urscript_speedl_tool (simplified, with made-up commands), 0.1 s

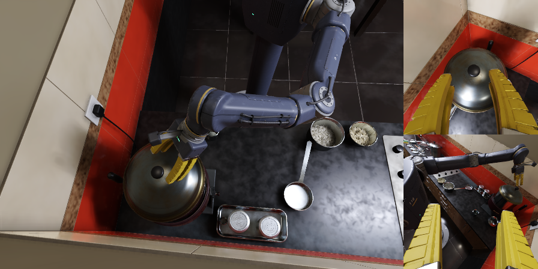R -79 508 834, 47 49 -73, -78 -17 -61, 110. L -145 645 172, -56 77 -31, -48 0 88, 75. Camera 1157, -6 93 37, 100 7 0

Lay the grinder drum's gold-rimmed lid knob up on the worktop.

right: speedl(in_tool([0.000, 0.000, 0.000, 0.00, 0.00, 0.00]), a=5)
right: rq_move(0)
left: speedl(in_tool([-0.016, 0.021, 0.132, 0.00, 0.00, 0.00]), a=5)
left: rq_move(84)
